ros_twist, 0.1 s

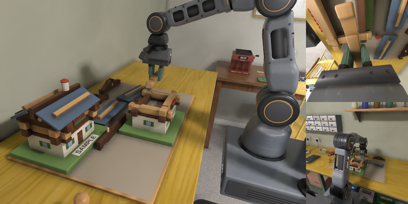R 473 -22 1025, 0 0 -100, 100 4 0, 22. Base. Camera 254 710 1289, 26 -86 -44, -95 -32 6

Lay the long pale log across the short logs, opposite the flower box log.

twist: {linear: {x: 0.055, y: 0.190, z: -0.078}, angular: {x: -0.04, y: 0.00, z: -0.07}}
gripper: {position: 0.001}
cmd_vel: {linear: {x: 0.000, y: 0.000}, angular: {z: 0.00}}
